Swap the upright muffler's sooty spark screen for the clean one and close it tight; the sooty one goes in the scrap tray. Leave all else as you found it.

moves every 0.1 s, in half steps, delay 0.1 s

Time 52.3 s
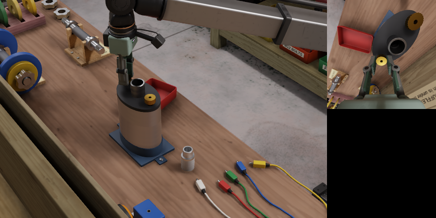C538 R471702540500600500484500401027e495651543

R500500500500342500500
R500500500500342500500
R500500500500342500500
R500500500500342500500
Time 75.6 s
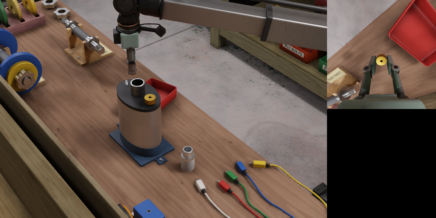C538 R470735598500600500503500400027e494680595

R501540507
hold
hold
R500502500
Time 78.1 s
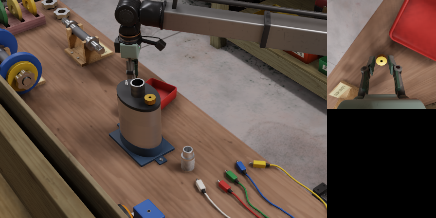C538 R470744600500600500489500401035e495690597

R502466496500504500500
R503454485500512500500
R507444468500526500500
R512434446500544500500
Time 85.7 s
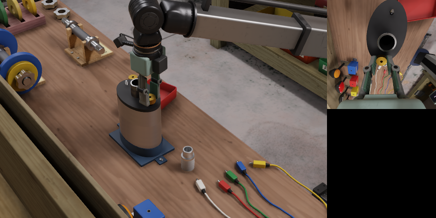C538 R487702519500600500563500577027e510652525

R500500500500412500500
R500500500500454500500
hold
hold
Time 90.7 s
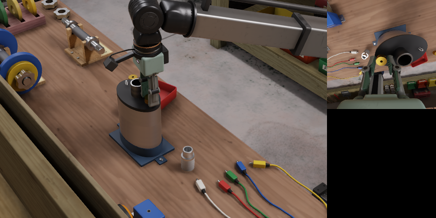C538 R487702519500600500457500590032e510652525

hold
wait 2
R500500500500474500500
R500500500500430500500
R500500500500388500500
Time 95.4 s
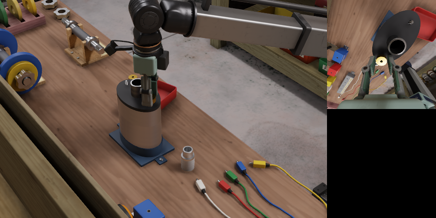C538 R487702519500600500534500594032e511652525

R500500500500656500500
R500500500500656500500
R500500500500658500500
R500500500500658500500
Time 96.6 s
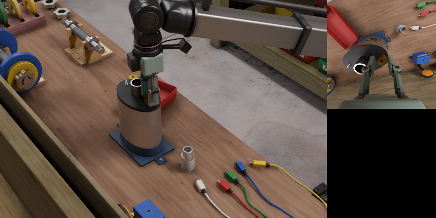C538 R487702519500600500530500405032e511652525

R500500500500658500500
R500500500500658500500
R500500500500658500500
R500500500498656501500
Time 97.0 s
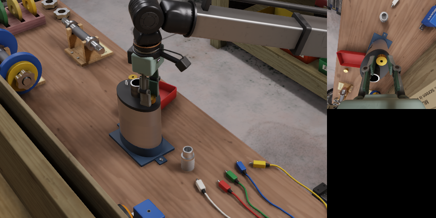C538 R487702519500600500449500414032e511652524

R500500500498656501500
R500500500500658500500
R500500500500658500500
R500500500500658500500
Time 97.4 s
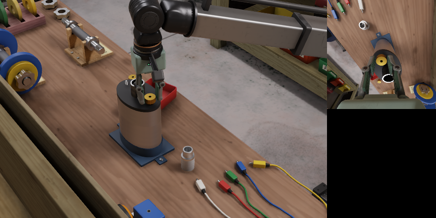C538 R487702519500600500402500480032e511652525

R500500500500658500500
R500500500500656500500
R500500500500656500500
R500500500500632500500
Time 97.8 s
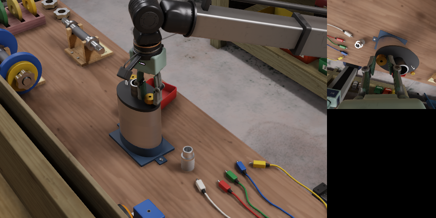C538 R487702519500600500419500559032e510652525

R500500500500588500500
R500500500500546500500
hold
hold
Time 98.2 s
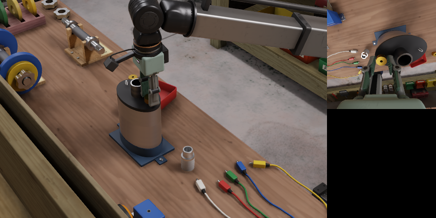C538 R487702519500600500456500590032e510652525

hold
hold
R500500500500500500491
hold
hold
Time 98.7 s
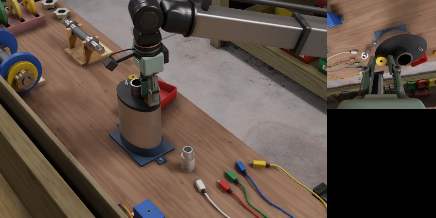C538 R487702519500600500457500590032e510652525

hold
R500500500500474500500
R500500500500430500500
R500500500500388500500
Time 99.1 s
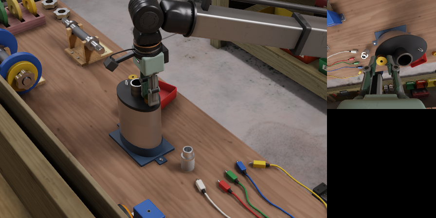C538 R487702519500600500452500588027e510652525

R500500500500360500500
R500500500500350500500
R500500500500344500500
R500500500500344500500
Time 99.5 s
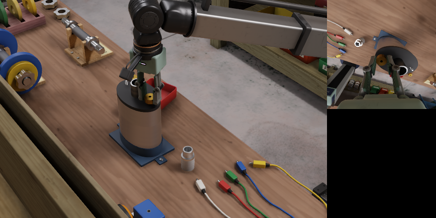C538 R487702519500600500406500535027e510652525

R500500500500342500500
R500500500500342500500
R500500500500342500500
R500500500500342500500
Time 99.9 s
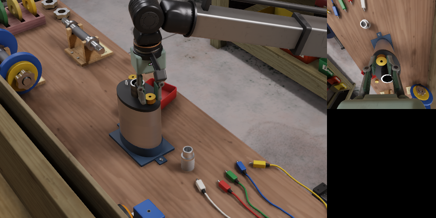C538 R487702519500600500411500454027e511652524

R500500500500342500500
R500500500500344500500
R500498500500344500500
R500498500500342500500
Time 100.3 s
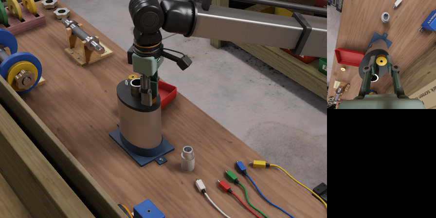C538 R487702519500600500474500403027e511652525

R500498500500342500500
R500498500500342500500
R500498500500342500500
R500498500500342500500
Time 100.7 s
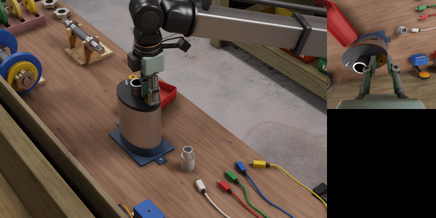C538 R487702519500600500554500416027e511652525

R500498500500342500500
R500498500500342500500
R500498500500344500500
R500498500500344500500
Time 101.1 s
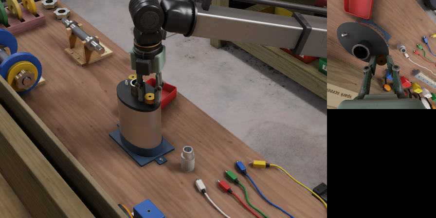C538 R487702519500600500599500484027e511652525

R500498500500344500500
R500498500500342500500
R500498500500342500500
R500498500500342500500
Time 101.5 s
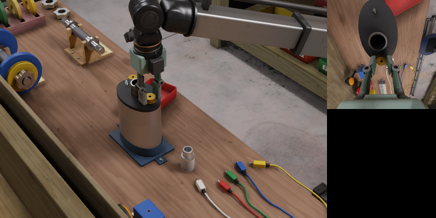C538 R487701519500600500578500562027e511652525

R500498500500342500500
R500498500500368500500
R500498500500412500500
hold
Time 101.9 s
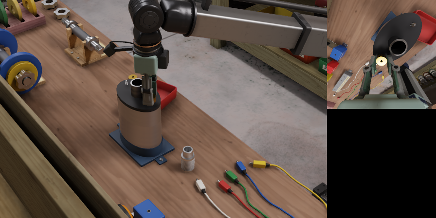C538 R487701519500600500519500598027e511652525

R500498500500482500500
hold
hold
hold
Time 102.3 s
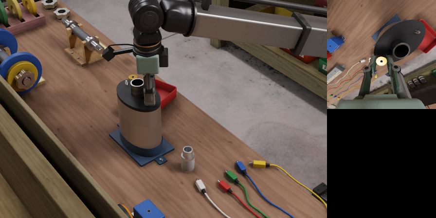C538 R487701519500600500499500600027e510651525

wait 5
R500496500500500500510
R500496500500500500504
hold
hold
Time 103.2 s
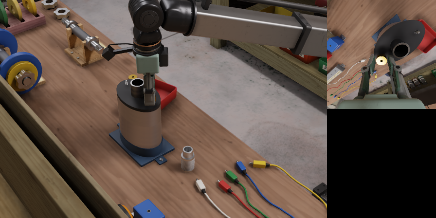C538 R487701519500600500499500600031e510651525

R500502500500524500500
R500500500500570500500
R500500500500612500500
R500500500500640500500
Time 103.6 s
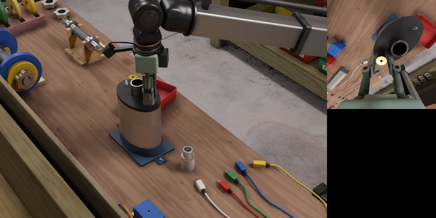C538 R487701519500600500517500599031e510651525

R500500500500650500500
R500500500500656500500
R500500500500656500500
R500500500500658500500
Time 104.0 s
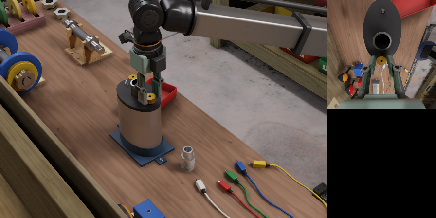C538 R487701519500600500582500557031e511651525

R500500500500658500500
R500500500500658500500
R500500500500656500500
R500500500500656500500
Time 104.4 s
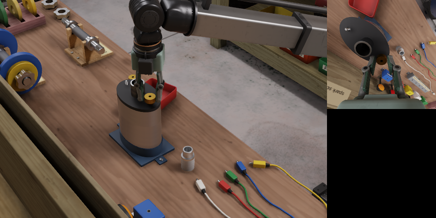C538 R487701519500600500597500478031e511651525

R500500500500656500500
R500500500500658500500
R500500500499658498500
R500500500499658498500
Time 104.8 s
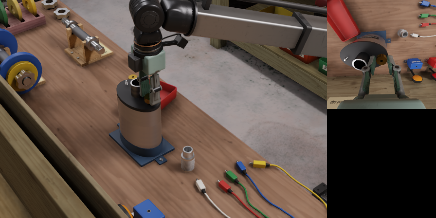C538 R487701519500600500549500413031e511651525

R500500500500658500500
R500500500500658500500
R502500499500658500500
R500500500500658500500
